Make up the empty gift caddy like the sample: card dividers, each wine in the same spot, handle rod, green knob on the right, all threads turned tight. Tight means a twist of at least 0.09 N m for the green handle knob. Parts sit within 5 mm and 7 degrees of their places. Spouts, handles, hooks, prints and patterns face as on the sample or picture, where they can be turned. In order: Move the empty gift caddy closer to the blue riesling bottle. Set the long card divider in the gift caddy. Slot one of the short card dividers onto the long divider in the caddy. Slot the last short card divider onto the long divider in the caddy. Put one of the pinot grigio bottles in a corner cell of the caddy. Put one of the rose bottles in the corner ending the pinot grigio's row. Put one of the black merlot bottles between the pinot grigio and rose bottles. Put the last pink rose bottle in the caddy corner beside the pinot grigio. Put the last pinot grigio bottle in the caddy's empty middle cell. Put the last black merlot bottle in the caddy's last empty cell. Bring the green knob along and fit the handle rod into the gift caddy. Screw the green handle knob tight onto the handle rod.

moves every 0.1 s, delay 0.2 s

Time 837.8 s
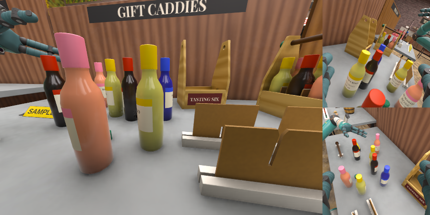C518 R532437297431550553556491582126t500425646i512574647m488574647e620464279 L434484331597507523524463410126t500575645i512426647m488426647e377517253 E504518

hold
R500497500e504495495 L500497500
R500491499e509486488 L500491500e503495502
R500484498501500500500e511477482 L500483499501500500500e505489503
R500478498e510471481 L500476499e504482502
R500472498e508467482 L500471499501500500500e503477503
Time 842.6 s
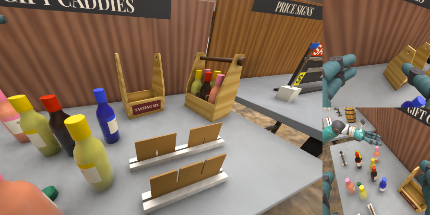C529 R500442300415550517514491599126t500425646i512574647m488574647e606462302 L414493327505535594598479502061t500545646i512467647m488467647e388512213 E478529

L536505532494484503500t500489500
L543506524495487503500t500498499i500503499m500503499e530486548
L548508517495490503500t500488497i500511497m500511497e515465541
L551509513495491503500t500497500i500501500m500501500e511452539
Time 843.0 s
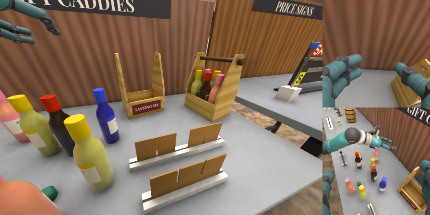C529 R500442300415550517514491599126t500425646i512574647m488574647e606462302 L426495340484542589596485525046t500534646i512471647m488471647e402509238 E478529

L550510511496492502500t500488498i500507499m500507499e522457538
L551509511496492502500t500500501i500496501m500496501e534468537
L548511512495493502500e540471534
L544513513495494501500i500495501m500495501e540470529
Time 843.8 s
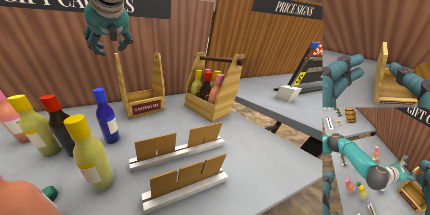C529 R500442300415550517514491599126t500425646i512574647m488574647e605462302 L464505351461550577588496547039t500529646i512472647m488472647e427481265 E478529

L499505505
L499501502499501500500
hold
hold
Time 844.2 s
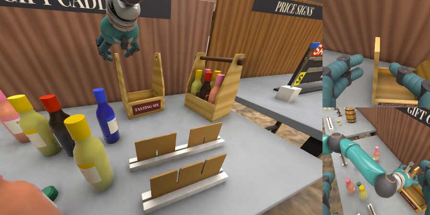C529 R500441300415550517514491599126t500425646i512574647m488574647e606462302 L466508355459550576588500547039t500529646i512472647m488472647e429479266 E478529

L499504503t500497500i500503500m500503500
L497508506t500495500i500505500m500505500e500497500
L495513510501501500500t500495500i500505500m500505500e501494501
L492515514t500495500i500505500m500505500e502494501
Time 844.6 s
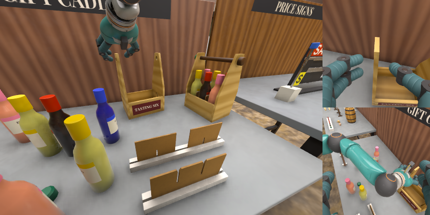C529 R500442300415550517514491599126t500425646i512574647m488574647e606462302 L465510356460551576589501546035t500526646i512474647m488474647e429478266 E478529

L492517515t500495500i500505500m500505500e505495502
L493515514t500495500i500505500m500505500e506494503
L495510510t500495500i500505500m500505500e505495502
L497506506t500495500i500505500m500505500e503496501
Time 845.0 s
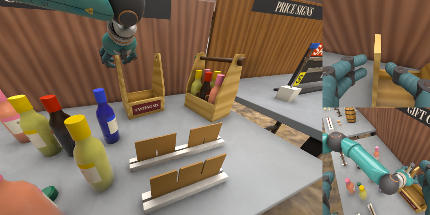C529 R500442300415550517514491599126t500425646i512574647m488574647e606462302 L462516362460550577589500546024t500521645i512480647m488480647e431476267 E478529

L499502503t500495500i500505500m500505500
Lt500495500i500505500m500505500
Lt500495500i500505500m500505500
Lt500495500i500505500m500505500
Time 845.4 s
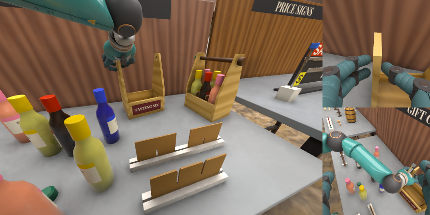C529 R500442300415550517514491599126t500425646i512574647m488574647e606462302 L461518364460550577589500546012t500515645i512485647m488485647e432475267 E478529

Lt500495500i500503500m500501500
Lt500489495i500509496m500509496
Lt500478487i500518491m500518491
Lt500470479i500526486m500526486
Lt500471480i500525487m500525487
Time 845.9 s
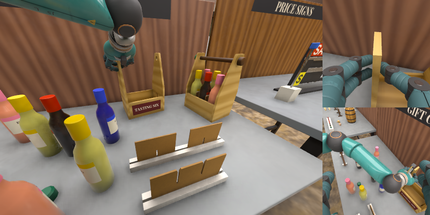C529 R500442300415550517514491599126t500425646i512574647m488574647e606462302 L461518364460550577589500546003t500509645i512489646m488489646e432475267 E478529

L504496502t500471481i500525487m500525487
L508491504e509489503
L516482507e516481505
L522474508500501500500e520481505
L525469501500505500500e512482502
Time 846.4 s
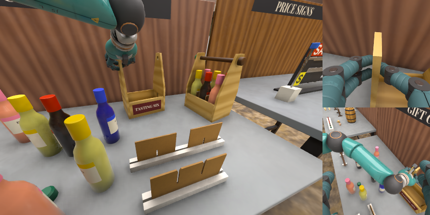C529 R500441300415550517514491599126t500425646i512574647m488574647e606461302 L463516365460550577589500546003t500509645i512490646m488489646e436471268 E478529

L525465492501508500500e498479498
L523466480501513499500t500469480i500520489m500527486
L520473469500516499500
L519478461500517499500
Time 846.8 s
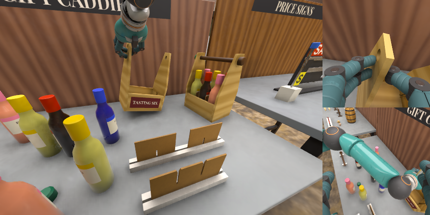C529 R500441300415550517514491599126t500425646i512574647m488574647e606462302 L474503364467550580593501537003t500511646i512493645m488489646e436462268 E478529

L519487456500517499500m500525487
L519498455500515499500
L518506457500513499500
L515512465500510499500
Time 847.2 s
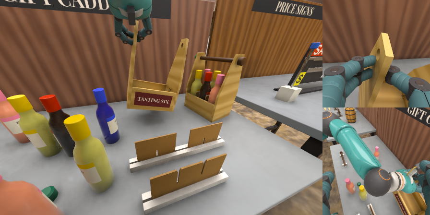C529 R500441300415550517514491599126t500425646i512574647m488574647e606462302 L483495347488551585599501513003t500511646i512493645m488489646e423457263 E478529

L511515474500507499500
L507513485500504499500
L503510493500502499500
hold
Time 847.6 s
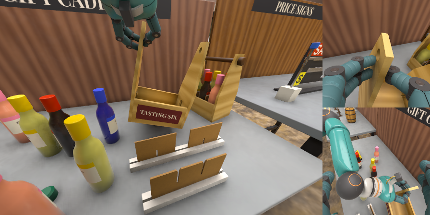C529 R500442300415550517514491599126t500425646i512574647m488574647e606462302 L489501333501551586600501499003t500511646i512493645m488489646e418460261 E478529

L501501499501500498500
hold
Lt500468479i500519491m500525488
hold
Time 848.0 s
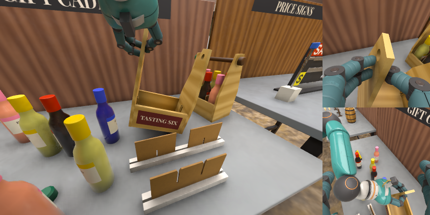C529 R500442300415550517514491599126t500425646i512574647m488574647e606462302 L490503332502551586600500498003t500511646i512493645m488489646e418461261 E478529

L501501500
L501504500
L503508499
L503510499
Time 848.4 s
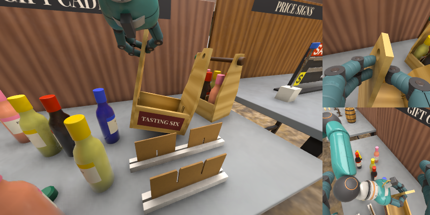C529 R500442300415550517514491599126t500425646i512574647m488574647e606462302 L490504332502551586600500498003t500511646i512493646m488489646e419462262 E478529

L499511499
L494510500
L489508500
L486507500
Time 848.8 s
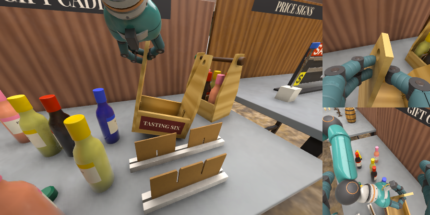C529 R500442300415550517514491599126t500425646i512574647m488574647e606462302 L490509332502551586600500498003t500511645i512492646m488489646e418465262 E478529

L486507499
L486508499e489501494
L488507500
L489507500
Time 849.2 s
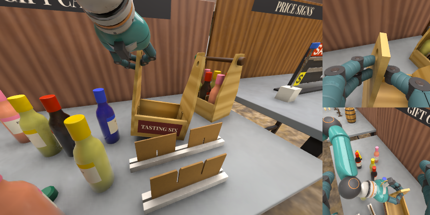C529 R500442300415550517514491599126t500425646i512574647m488574647e606462302 L485512332502550586600500498003t500510645i512492646m488489646e413467259 E478529

L489508500t500468478i500521489
L490507499
L491506499
L492505500
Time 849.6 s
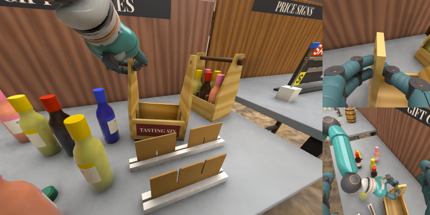C529 R500442300415550517514491599126t500425646i512574647m488574647e606462302 L480516332502550586600500498003t500510645i512491646m488490646e410468257 E478529

L495503500t500469480i500523488
L497501500
hold
hold
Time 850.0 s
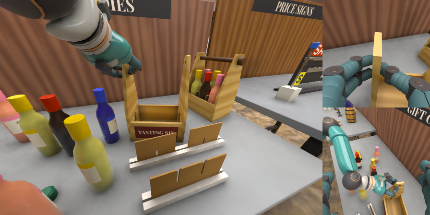C529 R500442300415550517514491599126t500425646i512574647m488574647e606462302 L477518332502550586600499498003t500509644i512490647m488490646e408469256 E478529

L500500499
hold
L500501500t500476486i500518491m500519491
Lt500491496i500507497m500507497
Lt500501500i500499500m500499500
Lt500502500i500498500m500498500
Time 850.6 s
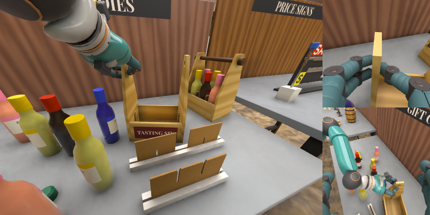C529 R500442300415550517514491599126t500425646i512574647m488574647e606462302 L476518333502550587600499498003t500509645i512490646m488489646e408469256 E478529

Lt500503500i500497500m500497500
Lt500503500i500496500m500496500
L500499500500500501500t500508500i500493500m500494500
L500499500t500506500i500495500
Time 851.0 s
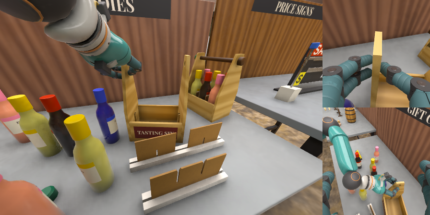C529 R500442300415550517514491599126t500425646i512574647m488574647e606462302 L476518332502550586600499498009t500513645i512487647m488486646e408470256 E478529

hold
Lt500502500
L500499500
L500495498
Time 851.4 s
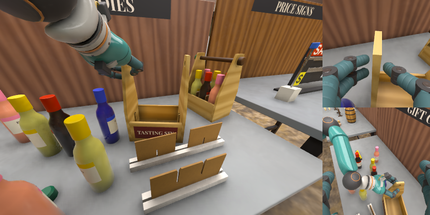C529 R500442300415550517514491599126t500425646i512574647m488574647e606462302 L476518332502550586600500498021t500519645i512481647m488481646e408469256 E478529

L500490495
L500482491
L500475488
L499474487
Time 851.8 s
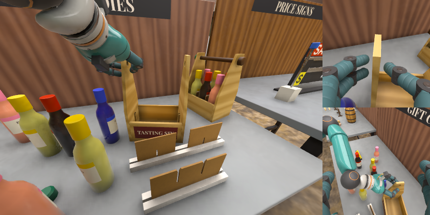C529 R500441300415550517514491599126t500425646i512574647m488574647e606462302 L476514330502550586600500498022t500520645i512481647m488481646e407467255 E478529

L499478488
L500484492e498486496
L500490496e499489498
L500496498
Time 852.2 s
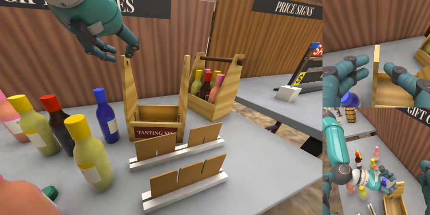C529 R500442300415550517514491599126t500425646i512574647m488574647e606462302 L476504325502550586600500498022t500520645i512481647m488481646e405460253 E478529

L500500499
hold
hold
Rt500504500i500496500m500496500 L500495499
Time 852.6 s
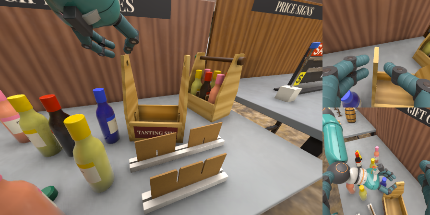C529 R500441300415550517514491599126t500425646i512574647m488574647e606461302 L476503325502550586600500498022t500520645i512481647m488481646e405459253 E478529

Rt500512500i500488500m500488500 L500487497
L500475494
Rt500510499i500490499m500490499 L499465491
Rt500507500i500489500m500489500 L498456490
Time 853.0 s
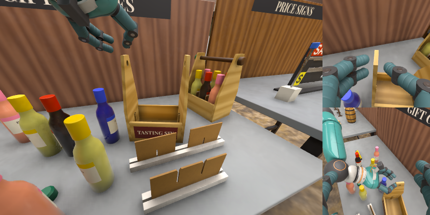C529 R500441300415550517514491599111t500435646i512563647m488563647e606462302 L476497323502550586600500498022t500520645i512481647m488481646e405455252 E478529

Rt500506500i500489500m500489500 L495454489e495468485
R501503498500500499500t500506500i500488500m500488500 L487460492500498500500
R503507496499500497500t500506500i500489500m500489500 L477470497500497500500
R504513492499499495500t500507500i500488500m500488500 L463483503501496500500
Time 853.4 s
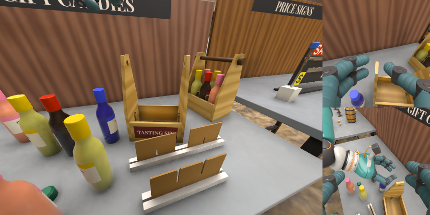C529 R501442299415550517514491599089t500444646i512550647m488550647e606461302 L473478319501550586600500499022t500520645i512481647m488481646e402443246 E478529

R506520488499497492500t500508500i500488500m500488500 L453493507501495500500
R508527484498496489500t500509500i500488500m500488500 L449500508501494500500
R510532482498495487500t500509500i500488500m500488500 L448502509502493500500e480505474
R509536484500495486500t500509500i500488500m500488500 L448506509502492500500
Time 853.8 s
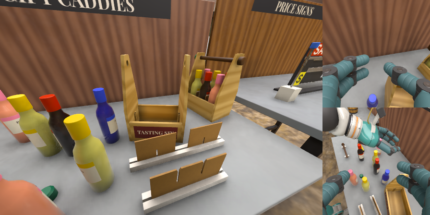C529 R503450294421560513510491599066t500453646i512536647m488536647e607462301 L454474322495549587600500506022t500520645i512481647m488481646e392443235 E478529

R506538488502495487500t500510500i500495500m500495500 L449509509502492500500
R502540493503495488500t500512500i500494500m500494500 L448514510502491500500
R499540498505496489500t500512500 L449516509502490501500
R496542503505496489500t500502500i500498500m500498500 L449517509502490501500
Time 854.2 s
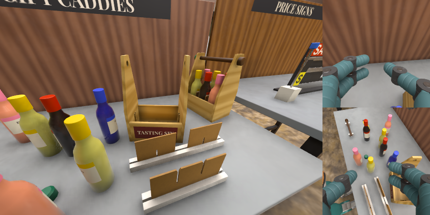C529 R506468289433574509500488599044t500465646i512526647m488526647e607463301 L431478326484547587598500518022t500520645i512481647m488481646e385447225 E478529

R494542506503496489500t500509498i500491498m500491498 L450517509502490501500e493509489
R493542507503497489500t500505500i500499500m500499500 L450517509502490501500
R494542506504497490500t500509498i500495499m500495499 L451516509502490501500
R498544504504497490500t500501501i500503501m500503501 L455516508502490500500
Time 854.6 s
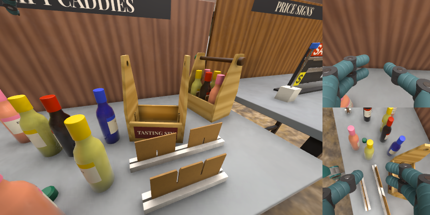C529 R504487291446583510493483598028t500475645i512520646m488520646e601469304 L408485330470544585594500533022t500520645i512481647m488481646e382453220 E478529

R501543503504498490500 L462512507502491501500
R505542501503498490500t500498501 L475508504501494501500
R508542498501497489500 L486505502501497500500
R510542497499497486500i500501500m500501500 L493502501501498500500
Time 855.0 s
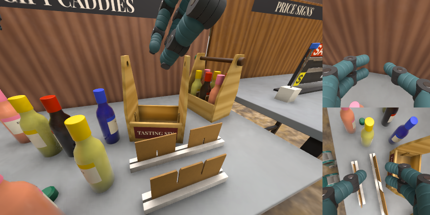C529 R505509293461591513485480597029t500476646i512522647m488522647e597476307 L391491332459542581589500545022t500520645i512481647m488481646e380457220 E478529

R510541497497497484500
R512538495496497484500
R515534492496497485500
R517529490499497487500
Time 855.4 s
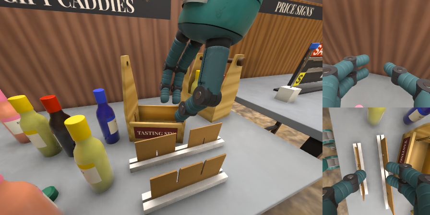C529 R510525291480598508477488597030t500476646i512523647m488523647e592482308 L390492333458541581589500546022t500520645i512481647m488481646e380458220 E478529

R517524488501497490500
R515518488501498493500
R512514490501499496500
R507511495501500498500
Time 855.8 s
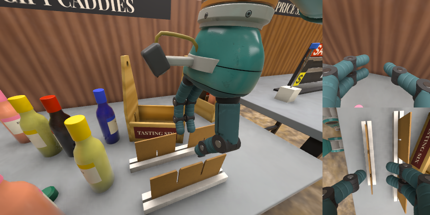C529 R517536286496600507472492596030t500476646i512523647m488523647e589487308 L390492333458541581589500546022t500520645i512481647m488481646e380458220 E478529

R503508498501500499500
R501504499
hold
hold
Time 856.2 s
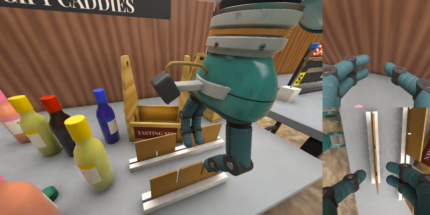C529 R519540285498600508471492595030t500476646i512523647m488523647e590489307 L390492333458541581589500546022t500520645i512481647m488481646e380458220 E478529

R499504501t500505500i500495500m500495500
R499508502t500506500i500494500m500494500
R498514502t500506500i500494500m500494500
R498518502t500506500i500494500m500494500
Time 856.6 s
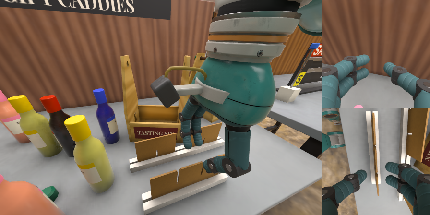C529 R519542285498600508472492596021t500480646i512519647m488519647e590490307 L390492333458541581589500546022t500520645i512481647m488481646e380458220 E478529

R499519501t500506500i500494500m500494500
R499517500t500506500i500494500m500494500
R499513500t500506500i500494500m500494500
R500508500t500506500i500494500m500494500
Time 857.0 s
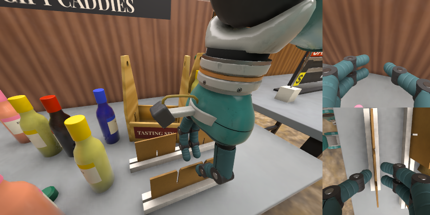C529 R518549286498600508471492595009t500486646i512513647m488513647e590495306 L390492333458541581589500546022t500520645i512481647m488481646e380458220 E478529

R500504500t500506500i500494500m500494500
Rt500503499i500497499m500497499
Rt500509495i500492496m500492496
Rt500517490i500487493m500487493
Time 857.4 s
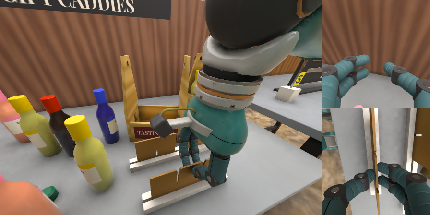C529 R518551286498600508471491595000t500491646i512508648m488508648e590496305 L390492333458541581589500546022t500520645i512481647m488481646e380458220 E478529

Rt500521488i500484492m500484492
Rt500520489
R500498500
R500494500
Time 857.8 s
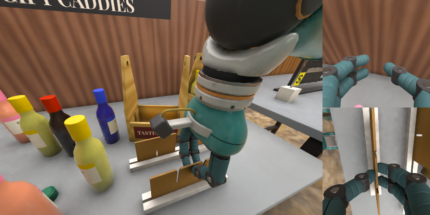C529 R518552286498600508471492595000t500493645i512507646m488507646e590496305 L390492333458541581589500546022t500520645i512481647m488481646e380458220 E478529

R500488500
R501477501
R501466503
R500462509
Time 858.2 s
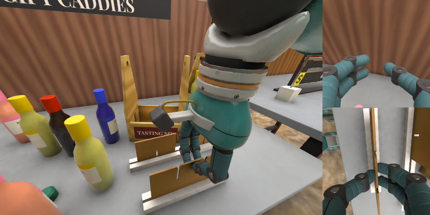C529 R518546286498600508471491595000t500493645i512507646m488507646e590493306 L390492333458541581589500546022t500520645i512481647m488481646e380458220 E478529

R500463517500499500500
R496470526503499502500
R490478531506499504500
R479484528509498507500
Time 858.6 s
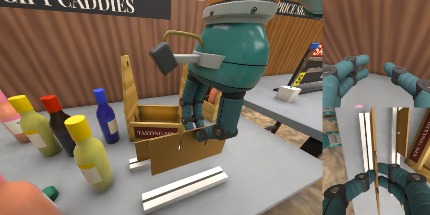C529 R518530293496599510471489595000t500493645i512507646m488507646e591482308 L390492333458541581589500546022t500520645i512481647m488481646e380458220 E478529

R469487523511498508500
R464490522505498503500
R465492525497498497500
R475495534493498494500
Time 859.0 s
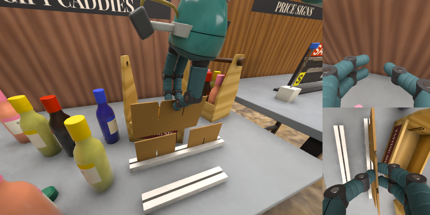C529 R506524304488597521469477592000t500493645i512507646m488507646e584480310 L390492333458541581589500546022t500520645i512481647m488481646e380458220 E478529

R486497542492498494500
R496500547494499495500
R502502548497499497500
R504507542499499499500
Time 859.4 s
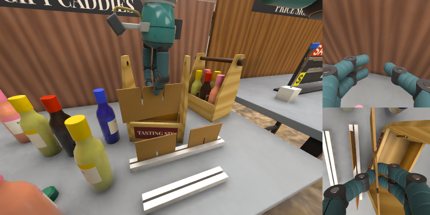C529 R499522321496600509465490593000t500493645i512507646m488507646e575478312 L390492333458541581589500546022t500520645i512481647m488481646e380458220 E478529

R503510531500499500500
R501510518
R500508508
R500505503
